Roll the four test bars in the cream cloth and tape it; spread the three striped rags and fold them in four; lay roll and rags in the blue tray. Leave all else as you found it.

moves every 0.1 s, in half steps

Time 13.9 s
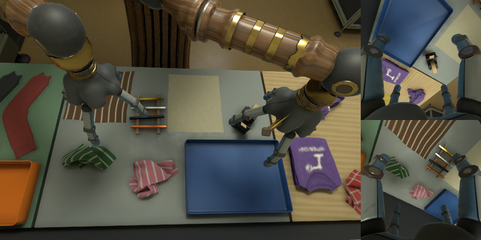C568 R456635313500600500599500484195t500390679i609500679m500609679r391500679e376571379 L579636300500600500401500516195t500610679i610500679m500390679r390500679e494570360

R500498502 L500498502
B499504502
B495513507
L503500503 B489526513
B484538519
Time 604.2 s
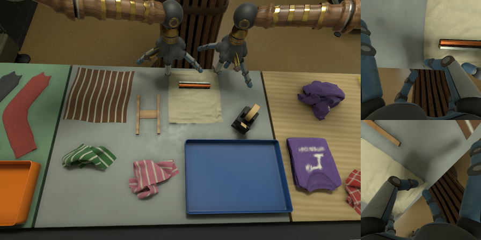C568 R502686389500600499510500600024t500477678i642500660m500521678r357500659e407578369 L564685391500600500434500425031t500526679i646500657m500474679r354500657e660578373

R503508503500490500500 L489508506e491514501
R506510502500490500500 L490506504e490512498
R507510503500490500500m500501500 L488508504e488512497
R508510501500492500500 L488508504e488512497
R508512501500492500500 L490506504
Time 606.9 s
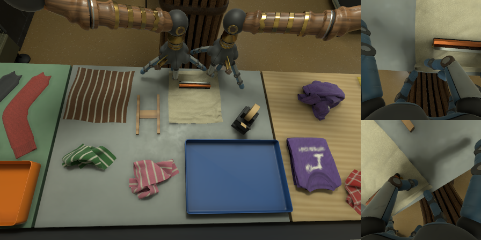C568 R507695389500600499489501599027t500476679i646500657m500524679r354500658e417580363 L558692392500600500438500422031t500526679i646500657m500474679r354500657e653587373

R498510504 L496520498500486500500
R498510504 L496518498500486500500
R498508504 L498516499498488499500
R501506503 L498512499498492499500e503518514
L497506501500496500500e502512510
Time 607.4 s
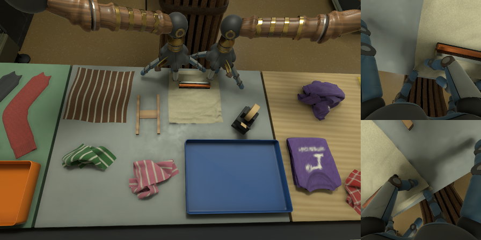C568 R507697389500600499489501599027t500477679i646500657m500523678r354500658e417581364 L557697391501600500446500416031t500526679i646500657m500474679r354500657e653592377

Le501502503
Rt500499500e496504505
Lt500501501
Rm499501501 Lm500499501
Rt500502501m500499501 Lt500499501m500502501
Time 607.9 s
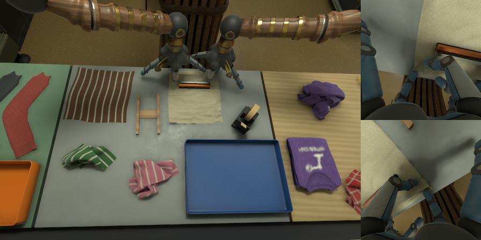C568 R507697389500600499489501599026t500477678i646500657m500523678r354500658e417582364 L557697391501600500448500415030t500525678i646500657m500475679r354500657e653593377

R500502500t500504501m500496501 L498502499t500496500m500504500
R499502497t500504500 L497502497t500495500m500505500
R500502496t500505500m500496500 L497502497t500495500m500505500
R500502494t500505500m500496500 L498502495t500496500m500504500
R500502494t500504500m500496500 L496502494t500496500m500504500
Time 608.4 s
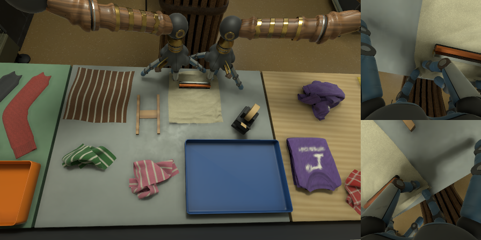C568 R507697388500600499489501599014t500483679i646500657m500517678r354500658e417582364 L556697390501600500448500415018t500518678i646500657m500481678r354500657e653593377

R500502496t500504500m500496500 L496502494t500496501m500504501
R500502496t500504501m500496501 L495500496t500497501m500504501
R500500494t500504501m500497501 L495502496t500497501m500504501
R500502494t500504501m500496501 L495502496t500496500m500505500
R500502494t500505500m500495500 L498502495t500496500m500504500
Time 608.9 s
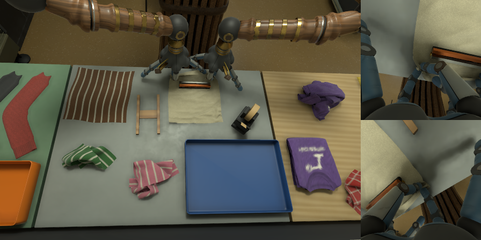C568 R508697386500600500489501599000t500491679i646500657m500511679r354500658e417581364 L555697388501600500447501415001t500510678i646500657m500490678r354500657e651593376

Rt500506501m500499500 L499502497t500496500m500504500
Rt500507500m500497499 Lt500495500m500499500
Rt500512492i499500502m500482490r503500503 Lt500496498m500506497r500500501
Rt500520485i496500504m500468479r507500506 Lt500486491i496500503m500521487r505500504
Rt500526479i492500506m500459470r507500506 Lt500479485i493500506m500533477r508500506
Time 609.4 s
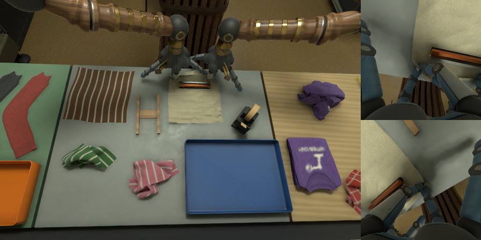C568 R508697386501600499489501599000t500493681i645500658m500510680r357500660e417580363 L555697388501600500447501415000t500508679i645500658m500489679r355500658e651593375

R496496498500500496500i492500506r508500506 L501494498498500504500t500475483i492500506m500537473r508500506
R495486496500500489500i492500506m500462472r508500506 L502484496500500506500i492500506m500536473r508500506
R497480497502500486500i492500506r508500506 L502478496500500506500i492500506r508500506
R495478496499500487500i492500505r508500505 L502476496500500506500i492500505r508500505
R496486500499500491500t500529480i492500505r508500505 L502484496i492500505r508500505
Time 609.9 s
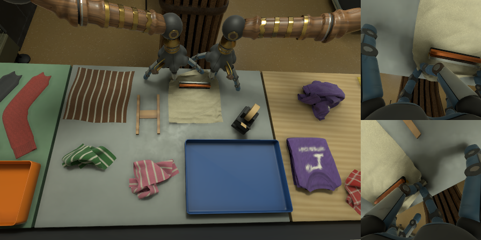C568 R507693384509600499489502599000t500491681i632500668m500508679r369500669e410577366 L555693386496600500448498415000t500508679i633500668m500490679r368500668e655590376

R498494504i492500505r508500505 Li492500505r508500505
Ri492500505r508500505 Li492500505r507500504
Ri491500505r506500503 Li491500505r507500504
Ri491500504r503500501 Li492500504r507500504
Rr502500500 Lr506500503
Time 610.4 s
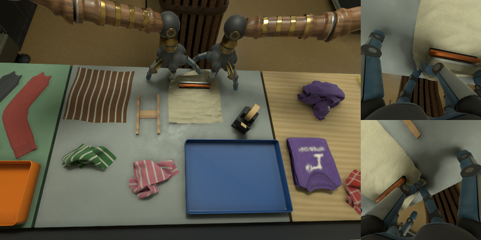C568 R507693385511599500489502599000t500491681i620500675m500508679r379500675e408576367 L555692386496600500448498415000t500508679i621500675m500490679r378500673e656589376

Rr503500501 Li496500502r506500503
Ri499500501r505500502 Li497500501
hold
hold
hold
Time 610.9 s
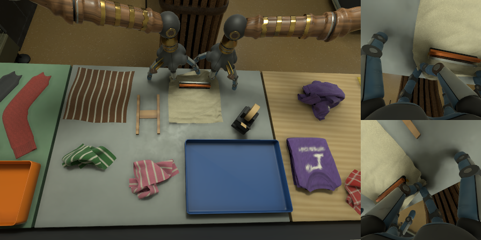C568 R507693385511599500489501599000t500491681i616500677m500508679r384500677e408576367 L555692386496600500448498415000t500508679i615500677m500490679r385500677e656589376

hold
hold
hold
hold
hold
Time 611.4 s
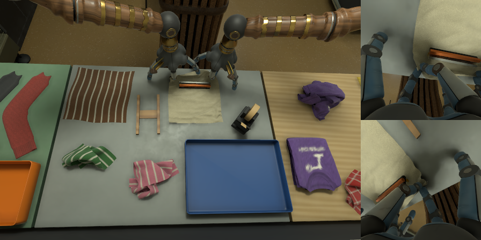C568 R507693385510599500489501599000t500491681i616500677m500507679r385500677e409576367 L555692386496600500448498415000t500508679i615500677m500490679r385500677e656589376

hold
hold
hold
hold
hold
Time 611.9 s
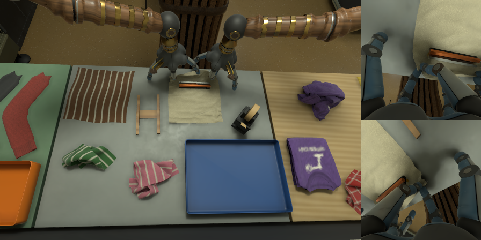C568 R507693385511599500489501599000t500491681i616500677m500507679r385500677e408576367 L555692386496600500448498415000t500508679i615500677m500490679r385500677e656589376

hold
hold
L501498503
hold
hold
hold
L499500502
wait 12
R502492496 L502492496499500502500
R502484490499500497500 L503484488
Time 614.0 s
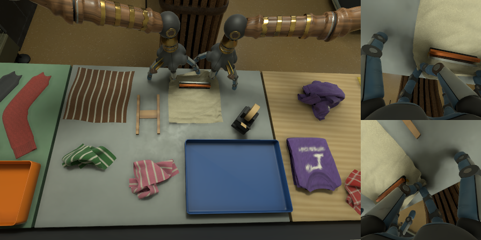C568 R507692384511599500489501599000t500491681i616500677m500507679r385500677e409576367 L555692386495600500448497415000t500508679i615500677m500490679r385500677e656588376

R502480486 L502482484501500503500
R501484483502500496500 L503484482501500503500
R501490481502500496500 L503488477
R500494480 L501492477
R501496481499500497500 L502496479
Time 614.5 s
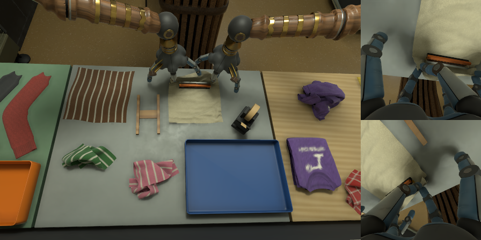C568 R507689379513599500489501599000t500491681i616500677m500507679r385500677e407571366 L556688380494600500448497415000t500508679i615500677m500490679r385500677e658584375

R501498483 L502498479e503496499
R500502485 L501500481
R502504486 L501504483
R503506488 L500508485
R500508489 L499508487
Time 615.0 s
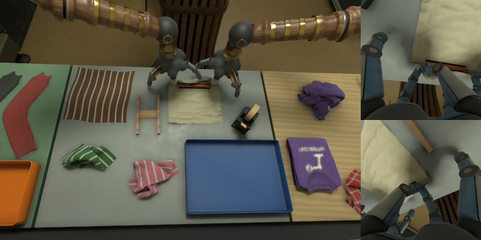C568 R508689374514599500489502599000t500491681i616500677m500507679r385500677e407570365 L556689374494600500448497415000t500508679i615500677m500490679r385500677e658583374

R499508491 L500508489
R500506496 L500508494
R500504500 L501504498
hold
hold
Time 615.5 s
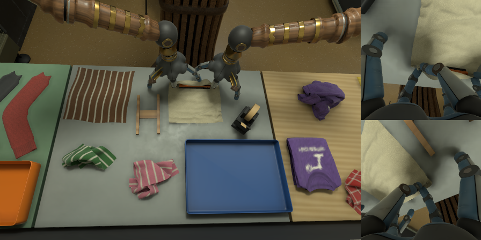C568 R508691373514599500489502599000t500491681i616500677m500507679r385500677e408570365 L556691372494600500448497415000t500508679i615500677m500490679r385500677e657583374

hold
hold
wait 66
R502502496 L501502498
R500506494 L502506494
R500504496 L502504494
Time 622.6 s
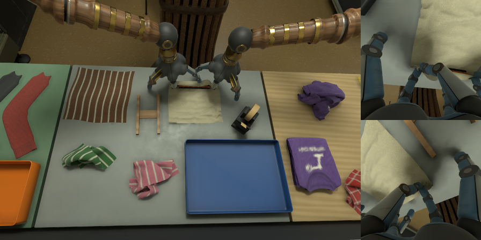C568 R508692372514599500489502599000t500490681i616500677m500507679r385500677e408570365 L556692371494600500448497415000t500508679i615500677m500490679r385500677e657584374

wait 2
L499500502
Rt500529480m500466473r499500500 Lt500476483m500535474r499500500
R500500500t500520486i508500496m500476482r492500496 L500500500t500485488i508500496m500525482r492500496
R501500498t500497497i519500490m500498494r480500489 L498498499t500502496i517500491m500503494r480500489
R502500496t500487499i522500486m500515499r478500487 L499498497t500513499i525500484m500488499r478500487
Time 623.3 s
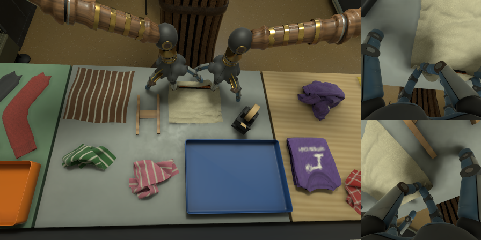C568 R508692371514599500489502599000t500489679i630500670m500508677r371500670e408570365 L556692371494600500448497415000t500511677i627500671m500491676r371500670e657583374

R500498496t500483501i520500485m500518501r478500485 L500498496t500515501i517500489m500484501r484500489
R500498496t500488500 L498498495t500513502i513500491m500484503r487500490
R500498496t500497499i511500491m500508502r493500494 L497498497t500505501i507500494m500493502
R500500496m500502501 L499498497i505500496
R500498496i508500493 L502496496t500499500
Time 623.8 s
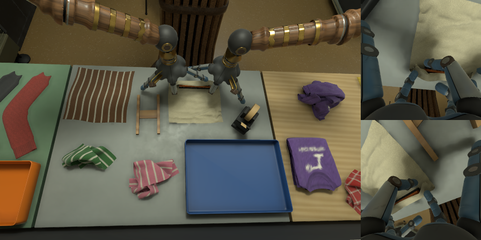C568 R508692369514599500489502599029t500476679i643500660m500525679r355500658e409569364 L556692369494600500448497415030t500525679i643500660m500476679r354500658e656583373

R499492497i503500497m500499500 L502492496t500499500i504500496
R496486498 L503488497i502500498
R494480500 L507480499i502500498
R491474501 L511474500i503500497
R484472502500500504500 L515470495500498500500
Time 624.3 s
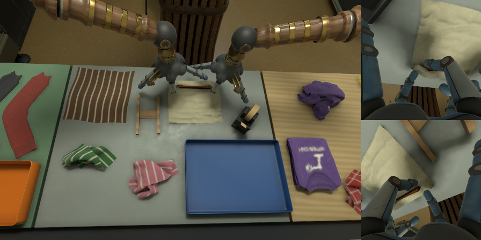C568 R506687369514599500489502599028t500476679i646500658m500524679r354500658e407566364 L557687368494600500448497415028t500524679i644500660m500476679r355500658e658580373

R478474502501500509500 L519468491499496497500
R473474502501500509500 L524464488500496496500
R469474502499500508500 L527462487500496496500
R469478502500500506500 L525466487
R475482503500500504500 L517474490501498498500e512482503
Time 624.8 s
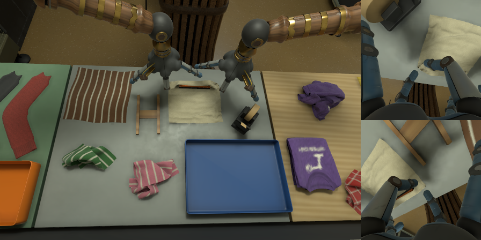C568 R498681369507600500489501599028t500476679i646500658m500524679r354500658e405557364 L564678364496600499450497413028t500524679i643500660m500476679r355500658e663572374

R485490500500500504500 L509484495
L504494500501500498500
hold
hold
R485494500 L501492498501496498500
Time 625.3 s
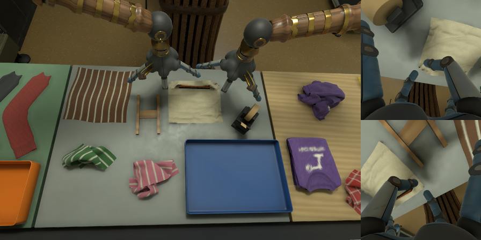C568 R497680368505600500489501599028t500476679i646500658m500524679r354500658e405556363 L565676364497600500451499413028t500524679i643500660m500476679r355500658e664570374

R468490498501500503500 L502482494501492498500
R457486495500500504500 L505474489499488497500i504500496
R453486493500500506500 L506470485499486497500
R459488494 L506474485500486496500
R469490491500500504500 L502480484502486496500
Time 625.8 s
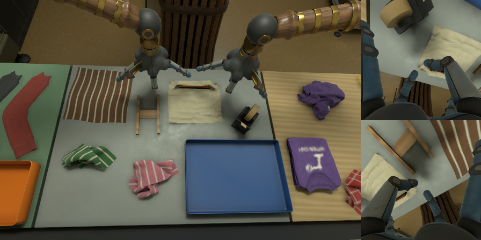C568 R485677366502600500489500599028t500476679i646500658m500524679r354500658e399548367 L566670360500600500462500408028t500524679i643500660m500476679r355500658e665568373

R480492492 L500486485501478498500
R490494492499502502500 L500490485500470500500
R494496493 L497494486500470500500
R495496496 L495494485498472499500
R495496496500502500500 L494494484498472499500
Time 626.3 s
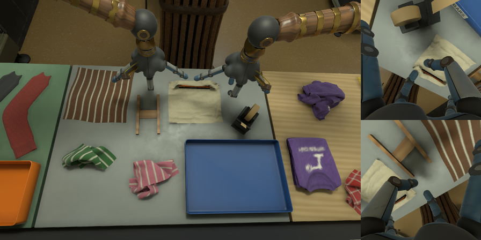C568 R483676364501600500490500599028t500476679i646500658m500524679r354500658e398545367 L566668355500600500484500401028t500524679i643500660m500476679r355500658e664570374

R495496496 L494494484500474500500
R496496494 L492494484500476500500
R498496495500502500500 L490496483500476500500
R499498493 L491498485500476500500
R497498492 L492496484498476499500
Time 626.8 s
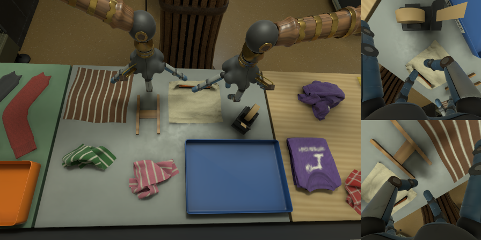C568 R482675362501600500492500600028t500476679i646500658m500524679r354500658e397544368 L563667350500600500511500401028t500524679i643500660m500476679r355500658e662574374

R498498490 L492496484498472499500
R500498489500502500500 L492498484500470500500
R504500484 L490500483500474500500
R510500480500502500500 L491502481498480499500
R517500475 L491506481497480501500
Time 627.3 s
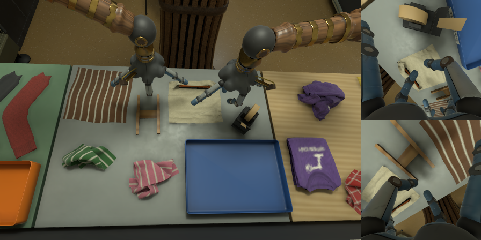C568 R483675357501600500493500600028t500476679i646500658m500524679r354500658e399543366 L561667344501600500534500406028t500524679i643500660m500476679r355500658e659578373

R521500470497502501500 L491508479499478502500
R525500465497504501500 L491510481500478500500
R528502464500504500500 L492512484498476499500
R531502463 L493514486498476499500
R533504462500502500500 L494518489500478500500
